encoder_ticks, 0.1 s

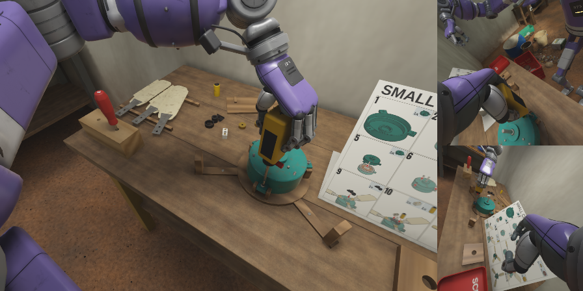R joints 102 75 -43 99 108 -88 -26, 462 -332 322, 0 0 -100, 61 79 0, 16, tips 17 25 106, 17 69 108, 6 44 74, -10 40 66. L joints 127 49 -94 103 125 -68 -55, 450 100 218, 1 1 -100, 23 97 2, 36, tips 15 -20 124, 21 -70 125, 4 -71 125, -12 -67 122. Torso joints 411. Base. Head 32 47. Camera 161 42 491, 58 36 -73, 53 -85 0
3205,2901,1557,3170,3278,1043,1756,16,17,25,106,17,69,108,6,44,74,-10,40,66,3490,2611,976,3224,3467,1273,1422,36,15,-20,124,21,-70,125,4,-71,125,-12,-67,122,411,0,0,2048,2415,2582

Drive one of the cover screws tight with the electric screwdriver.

3206,2901,1558,3169,3279,1042,1757,16,17,25,106,17,69,108,6,43,74,-10,40,66,3464,2510,999,3094,3531,1072,1126,21,16,-51,115,21,-53,120,4,-62,123,-11,-64,121,410,0,0,2048,2415,2582
